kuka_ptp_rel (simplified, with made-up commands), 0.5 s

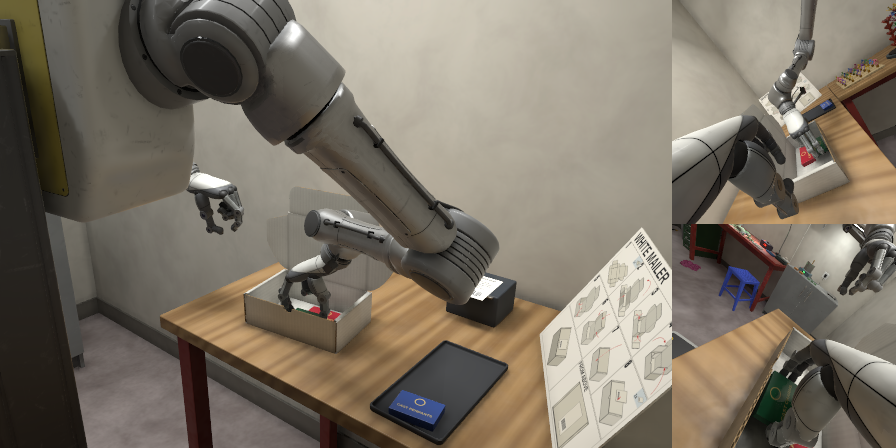R joints 31 35 -64 102 62 -51 -33, 475 -47 43, -1 0 -100, -2 100 0, 65, tips 12 11 134, 25 91 135, 7 92 135, -11 46 60. L joints 48 70 -80 119 114 -16 -58, 487 170 184, 7 -33 -94, -18 92 -34, 12, tips 16 -31 122, 18 -70 124, 7 -47 80, -11 -43 71. Torso joints 915. Base. Camera -362 -635 618, 80 49 -34, 52 -85 1

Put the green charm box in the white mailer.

R: PTP_REL {A1 -0.43, A2 -0.95, A3 -0.49, A4 -2.56, A5 0.34, A6 1.30, A7 -1.87}
R: GRIP(69.2)
R: SET_thumb({thumb_x -1.0, thumb_y -16.5, thumb_z 1.1})
R: SET_index({index_x 1.0, index_y 9.8, index_z 0.1})
R: SET_middle({middle_x 0.2, middle_y 10.1, middle_z 1.2})
L: PTP_REL {A1 -0.01, A2 -0.03, A3 0.05, A4 -0.05, A5 0.04, A6 -0.06, A7 -0.02}
L: GRIP(11.9)
